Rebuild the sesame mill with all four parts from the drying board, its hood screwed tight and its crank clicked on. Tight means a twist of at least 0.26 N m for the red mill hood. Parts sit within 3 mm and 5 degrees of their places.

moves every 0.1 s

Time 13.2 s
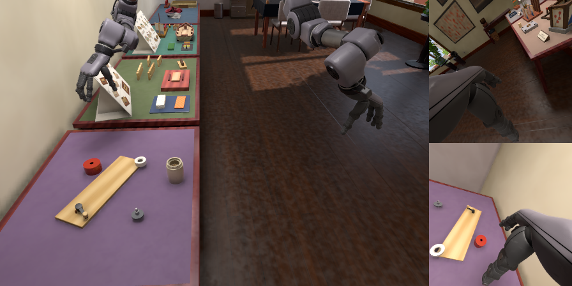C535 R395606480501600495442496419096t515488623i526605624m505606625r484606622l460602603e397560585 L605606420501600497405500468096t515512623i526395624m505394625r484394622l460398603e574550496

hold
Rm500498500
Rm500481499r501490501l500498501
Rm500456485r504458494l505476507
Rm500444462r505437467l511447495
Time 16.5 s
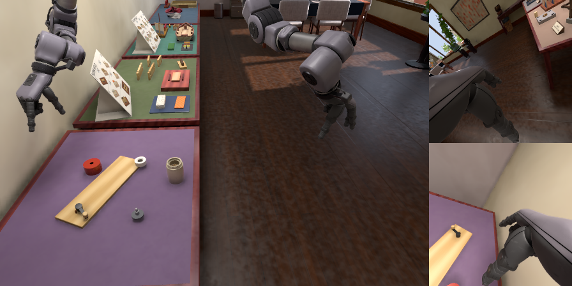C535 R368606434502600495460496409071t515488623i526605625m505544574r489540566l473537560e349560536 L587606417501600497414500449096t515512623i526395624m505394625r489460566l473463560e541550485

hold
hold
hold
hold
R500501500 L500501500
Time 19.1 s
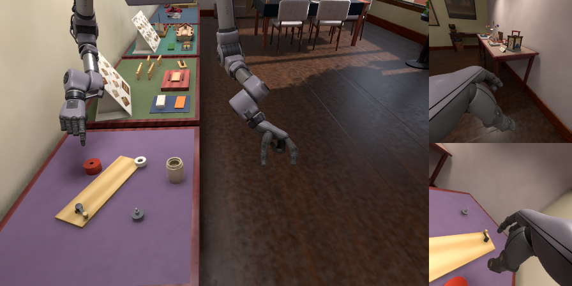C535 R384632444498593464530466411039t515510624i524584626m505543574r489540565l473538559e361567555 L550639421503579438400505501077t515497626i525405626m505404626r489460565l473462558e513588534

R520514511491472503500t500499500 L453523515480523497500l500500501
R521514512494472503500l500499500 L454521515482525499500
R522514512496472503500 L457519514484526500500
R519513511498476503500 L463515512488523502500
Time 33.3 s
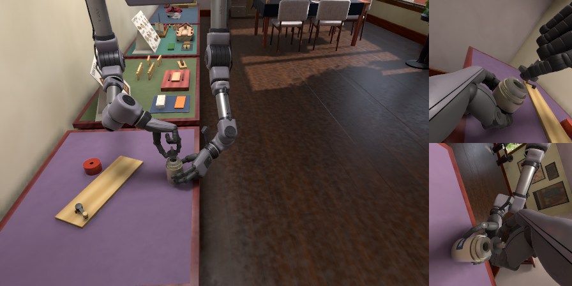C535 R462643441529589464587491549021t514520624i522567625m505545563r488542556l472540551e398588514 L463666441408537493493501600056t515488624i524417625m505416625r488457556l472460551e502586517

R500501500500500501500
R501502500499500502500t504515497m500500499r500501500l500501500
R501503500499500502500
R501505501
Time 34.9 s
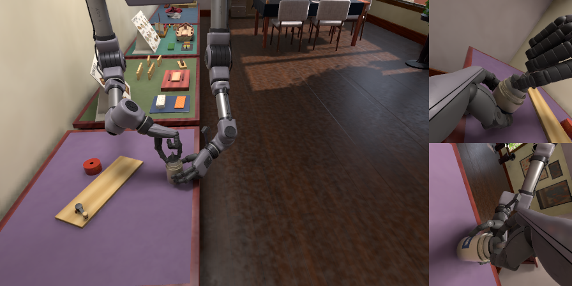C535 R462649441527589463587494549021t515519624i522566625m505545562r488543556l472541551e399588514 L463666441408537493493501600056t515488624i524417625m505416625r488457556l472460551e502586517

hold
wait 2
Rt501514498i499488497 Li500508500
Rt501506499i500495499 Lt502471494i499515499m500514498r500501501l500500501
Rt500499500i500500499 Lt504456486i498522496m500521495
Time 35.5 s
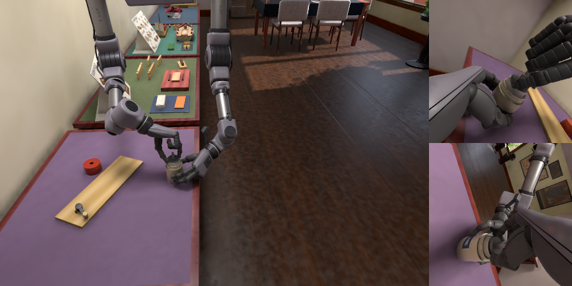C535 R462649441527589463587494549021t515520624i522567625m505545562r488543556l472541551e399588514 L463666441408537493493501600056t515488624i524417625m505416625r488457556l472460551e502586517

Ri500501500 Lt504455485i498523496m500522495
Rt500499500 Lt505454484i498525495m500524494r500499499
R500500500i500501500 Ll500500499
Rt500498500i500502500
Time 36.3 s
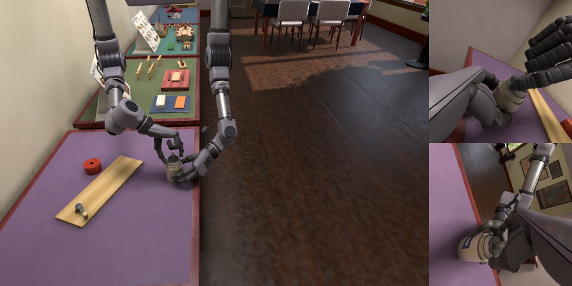C535 R462649441527589463587494549032t515513624i523577625m505543567r488542560l472540554e399588514 L463666441408537493493500600054t515486624i524417625m505417625r488457556l472460551e502586517

R500493500t500499500i500503500m500500506r500499505l500499504
R499483501t500495500i501506500r500499504l500499503
R489478502501499501500t500491500i501510500m500500503r500499503l500499502
R474479504503499503500t500489500i501511500r500499502
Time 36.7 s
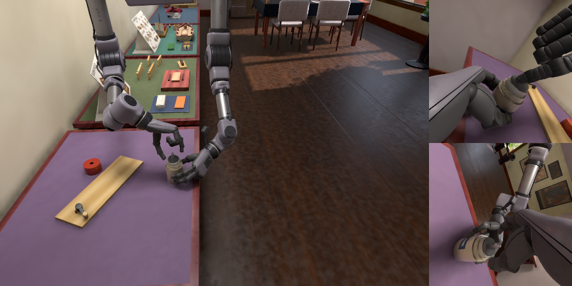C535 R462645442527589463587494549036t515511624i524581625m505543573r489541564l473538558e397588515 L463666441408537493493500600054t515486624i524417625m505417625r488457556l472460551e502586517

R459486504505498504500t500488500i501511500m500500501l500499501
R451496506506497505500t500492500
R447503507506497505500t500496500
R447506508507497506500
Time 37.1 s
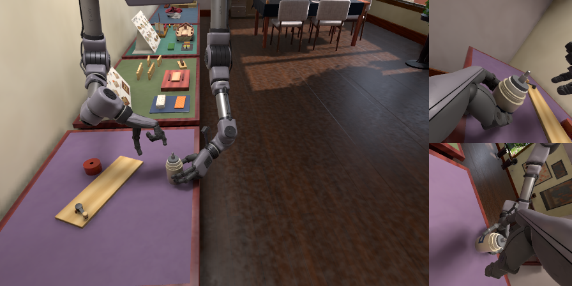C535 R442641445522593471585496552055t515498624i525593625m505543574r489540566l473537559e381587514 L463666441408538493493501600054t515486624i524417625m505417625r488457556l472460551e502586517

R447507507507497507500
R448508506507497507500
R447509507508497507500
R447508507508497506500
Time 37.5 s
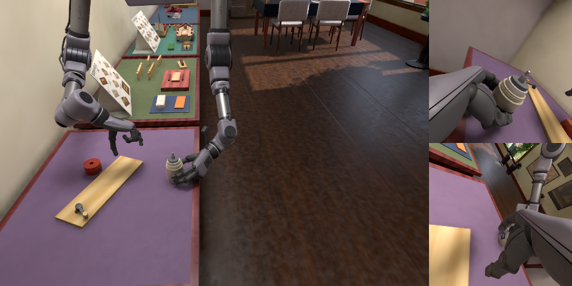C535 R419644448514597482583498555055t515498624i525594625m505543574r489540566l473537559e365582511 L463666441408538493493501600054t515486624i524417625m505417625r488457556l472460551e502586517

R448508507507497506500
R448509507507497507500
R447509507507497507500
R449508507506497506500
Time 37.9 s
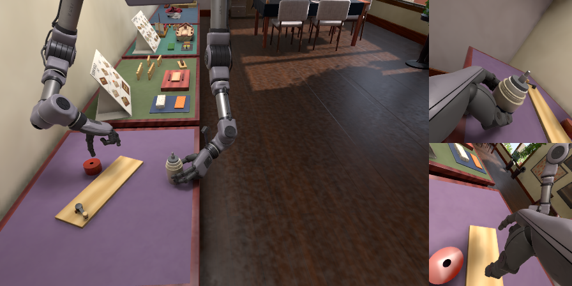C535 R397647451506600493581499559055t515498624i525594625m505543574r489540566l473537559e353577508 L463666441408538493493501600054t515486624i524417625m505417625r488457556l472460551e502586517

R454513507505497505500
R463520505505498504500
R478522503503499503500
R491518501501499502500
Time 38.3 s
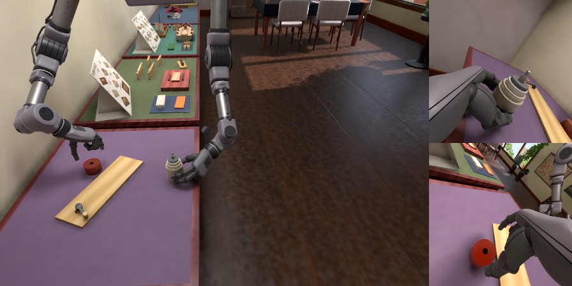C535 R381654454501600500579500561055t515498624i525594625m505543574r489540566l473537559e349574505 L463666441408537493493501600054t515486624i524417625m505417625r488457556l472460551e502586517

R499512500
R501508500
R500504500500500501500
R500501500
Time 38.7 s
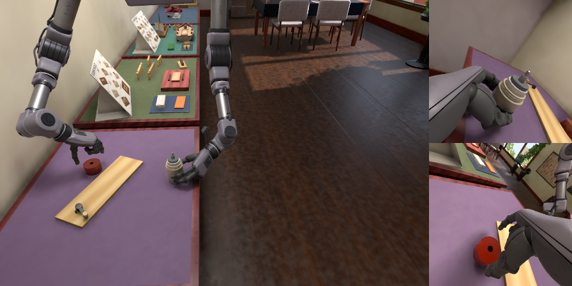C535 R381658454500600500579500562055t515498624i525594625m505543574r489540566l473537559e351575504 L463666441408538493493501600054t515486624i524417625m505417625r488457556l472460551e502586517

hold
hold
R500508500t500502500i500497500
R500517500t500505500i499494500
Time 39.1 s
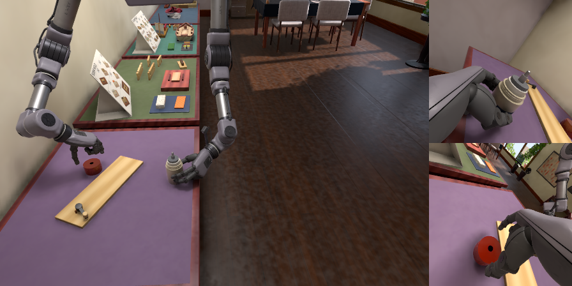C535 R381658454499600500579501562055t515498624i525594625m505543574r489540566l473537559e351575503 L463666441408537493493501600054t515486624i524417625m505417625r488457556l472460551e502586517

R501521500500500499500t500506500i499493500
R500519500t500506500i499493500
R500514499t500506500i499493500
R500509499t500506500i499494500
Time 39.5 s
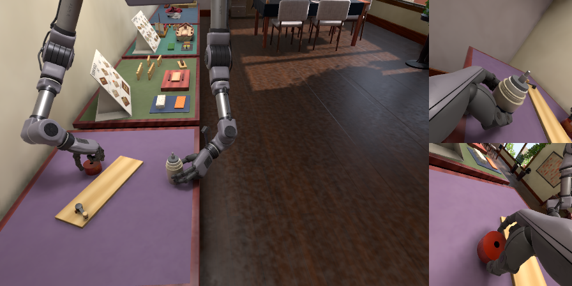C535 R381667454500600500579500561043t515506624i524584625m505543574r489540566l473537559e356578501 L463666441408538493493501600054t515486624i524417625m505417625r488457556l472460551e502586517

R500504500t500505500i499494500
Rt500499500i500499500
Rt501512500i499487499m500500499r500500499l500500499
Rt502526497i498475495m500500497r500500497l500500498
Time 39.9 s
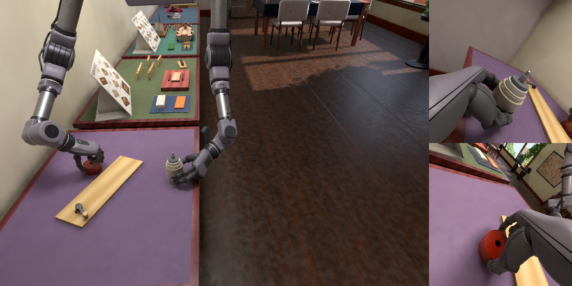C535 R381668454500600500579500562039t515508624i524581625m505543574r489540566l473537559e356578500 L463666441408537493493501600054t515486624i524417625m505417625r488457556l472460551e502586517

Rt503537493i497467491l500500497
Rm500500497r500500497
Rt505536492i497466490m500500497r500500497l500500498
Rm500500497l500500498
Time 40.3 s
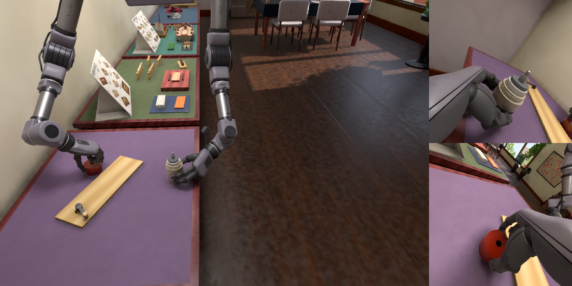C535 R381668454500600500579500562036t512510624i523580625m505543570r489540561l473537556e356578500 L463666441408538493493501600054t515486624i524417625m505417625r488457556l472460551e502586517

Rt507535493m500500497r500500497l500500498
hold
R500499500m500500497r500501497l500501498
R500490500
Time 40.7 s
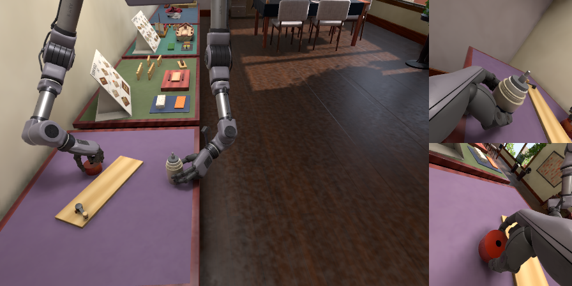C535 R381668454500600500579500562036t513510624i523580625m505543566r488541558l473538554e356578500 L463666441408537493493501600054t515486624i524417625m505417625r488457556l472460551e502586517

R503480500m500500497r500501498l500501498
R513472498500498500500
R526468496501496500500m500501498r500501499l500501498
R540470493501494500500
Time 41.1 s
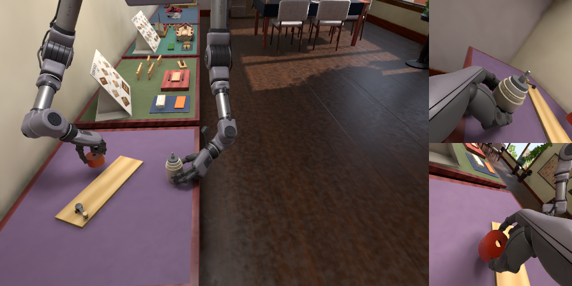C535 R388656453500600500576500565037t513510624i523580625m505544564r488542557l473539551e354577503 L463666441408537493493501600054t515486624i524417625m505417625r488457556l472460551e502586517

R547477493500494500500
R552480492500494500500
R551480492501494500500
R551479491501493499500
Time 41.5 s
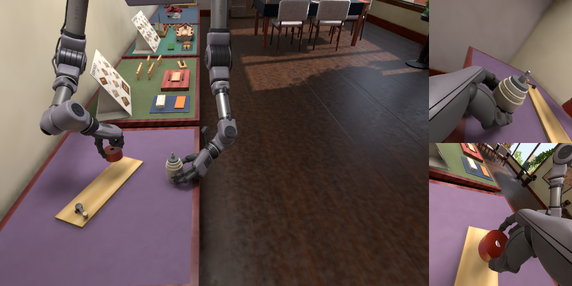C535 R409647449499600500570500571037t513510624i523580625m505544563r488542557l472539551e366582501 L463666441408537493493501600054t515486624i524417625m505417625r488457556l472460551e502586517

R551479492500493499500t507536492m500501499r500501499l500501500
R550480493500493500500
R550480492500493500500 Lt506454484
R551480492500493500500
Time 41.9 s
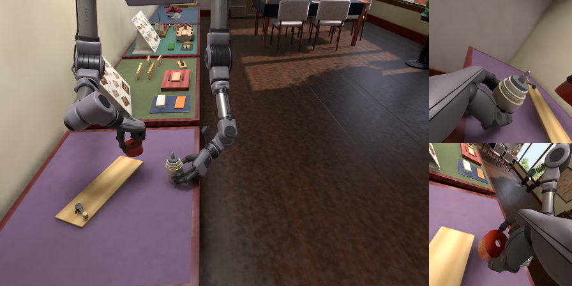C535 R430638446500600500562500578037t514510624i523580625m505545563r488543556l472540551e384586496 L463666441408537493493501600054t515486624i524417625m505417625r488457556l472460551e502586517

R551481492501494500500
R552483492501494500500
R551486492500494500500
R548492493500495499500
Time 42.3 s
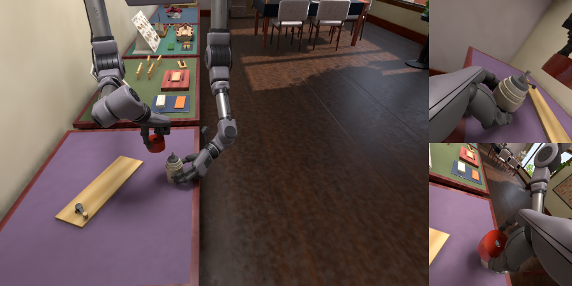C535 R451632443500600500555500583037t514510624i523580625m505545563r488543556l472540551e405586490 L463666441408538493493501600054t515486624i524417625m505417625r488457556l472460551e502586517

R543498493500496499500
R531503495
R518505497500499500500
R507506499
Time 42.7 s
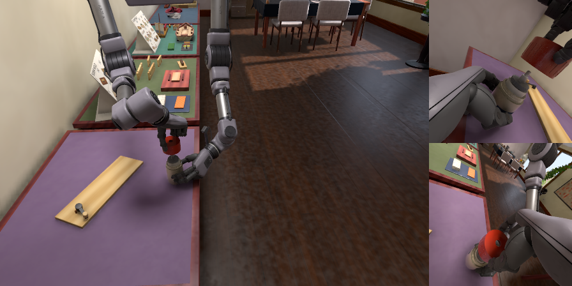C535 R463633441500600501553499585037t514510624i523580625m505545563r488543556l472540551e416583486 L463666441408537493493501600054t515486624i524417625m505417625r488457556l472460551e502586517

R502504499
hold
hold
hold
R499509500499499500500
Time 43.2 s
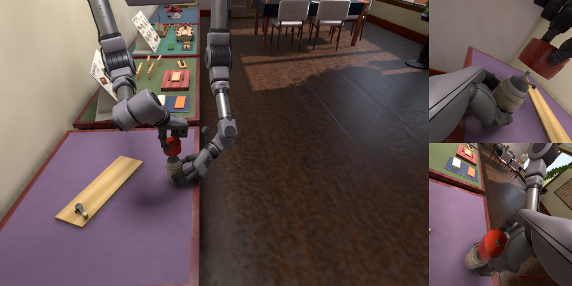C535 R463634441500600501553500585037t514510624i523580625m505545563r488543556l472540551e416582486 L463666441408538493493501600054t515486624i524417625m505417625r488457556l472460551e502586517

R499518500499497500500 L500500500
R499523501500496500500
R500523500500496500500
R500520499499497500500
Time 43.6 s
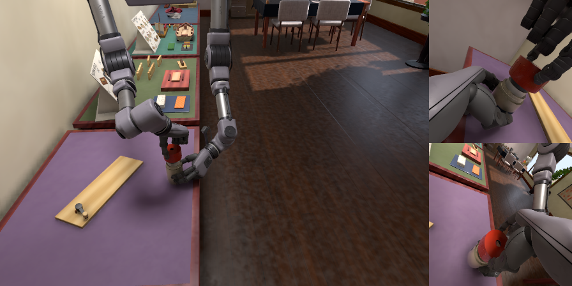C535 R463643441500600500548500587037t514510624i523580625m505545563r488543556l472540551e416582484 L463666441408538493493501600054t515486624i524417625m505417625r488457556l472460551e502586517

R500514499499498500500
R500510500
R500509500500499500500
R500506500
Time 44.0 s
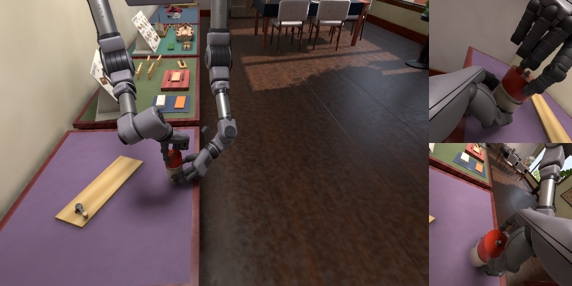C535 R463648441500600500546500589037t514510624i523580625m505545563r488543556l472540551e416581482 L463666441408537493493501600054t515486624i524417625m505417625r488457556l472460551e502586517

R500504500
hold
hold
R499502501500508500500
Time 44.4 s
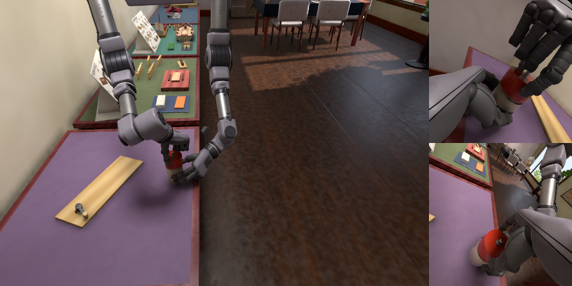C535 R463648441500600500547500588037t514510624i523580625m505545563r488543556l472540551e416581482 L463666441408538493493501600054t515486624i524417625m505417625r488457556l472460551e502586517

R499502501500517500500
R499502500500528500500
R499502500500538500500
R498503500500548500500
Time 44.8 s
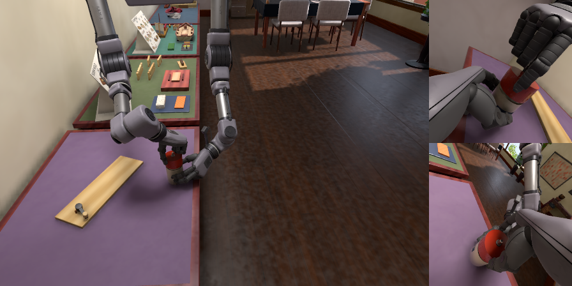C535 R463648440499600500580501560037t514510624i523580625m505545563r488543556l472540551e411584489 L463666441408538493493501600054t515486624i524417625m505417625r488457556l472460551e502586517

R498503500500553500500
R498503500500556500500
R498503500499555500500t506527496i498473494
R498503501499551500500t502509500i499491499
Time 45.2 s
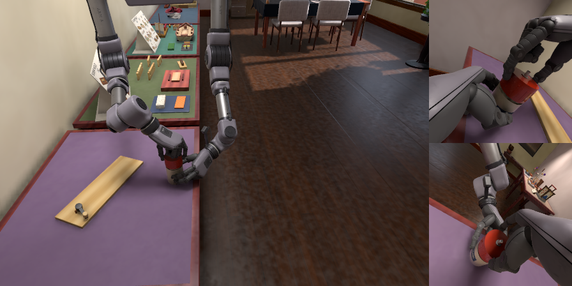C535 R462649439499600500599501487038t514510624i523580625m505545563r488543556l472540551e404588507 L463666441408538493493501600054t515486624i524417625m505417625r488457556l472460551e502586517

R498502501499546499500t499500500i500501500 Lm499523495
R498502501500535499500t499500500
R499502501500523500500t501500500i500501500
R500501500499505500500t501500500
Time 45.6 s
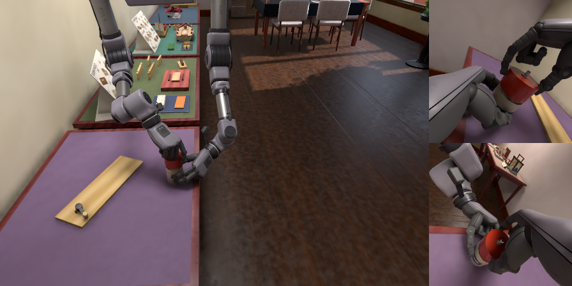C535 R462649440500600501585501448041t513508624i524582625m505545563r488543556l472540551e405587520 L463666441408538493493501600054t515486624i524417625m505417626r488457556l472460551e502586517

R501500500499489500500t501498500i500502500
R501500500500474500500t501494500i500506500m500499503r500499503l500499502
R501500500500462500500t502493500i501508500m500498507r500498506l500499504
R501500500500453500500t501497500i500505500m500498507r500497507l500499504
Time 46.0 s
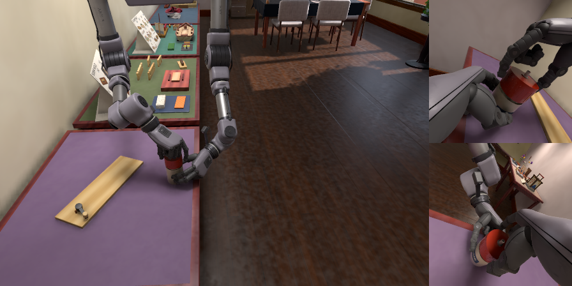C535 R462649440499600500599500486049t515502624i524589625m505544567r488541560l473539554e403588513 L463666441408538493493501600054t515486624i524417625m505417626r488457556l472460551e502586517

R502500501500446500500t501500500i500501500m500499507r500498506l500499505
R502499501500445500500t500502500m500500505r500499504l500499504
R501499501501445500500r500500503l500499504
R501499501501450500500m500500502
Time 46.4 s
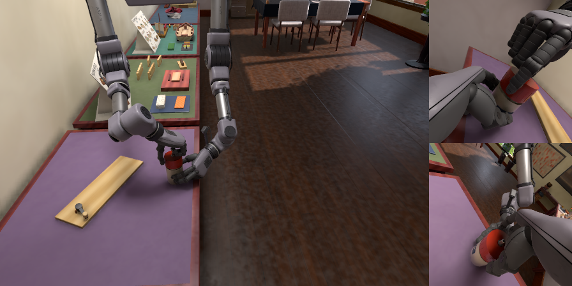C535 R463649441500600499581501559047t515503624i524589625m505543573r489540565l473538559e408586494 L463666441408538493493501600054t515486624i524417625m505417626r488457556l472460551e502586517

R501499501501455500500t500502500i500497500
R501499502501466500500t500505500i499494500m500500501
R500499501501477501500i499494500
R500500500501496501500t500505500i500494500
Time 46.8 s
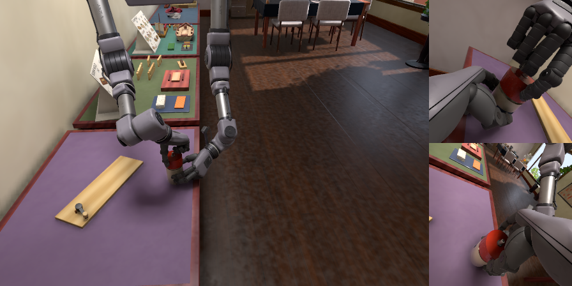C535 R463649441500600500549500587041t515507624i524583625m505543574r489540566l473538559e415582483 L463666441408538493493501600054t515486624i524417625m505417626r488457556l472460551e502586517

R500500500500512500500t500499500i500495500
R499501500500527500500i500495500
R499501499500538500500t501511500i499488499m500500499r500500499l500500499
R499501498500547500500t502527497i498477496m500500497r500500497l500500497
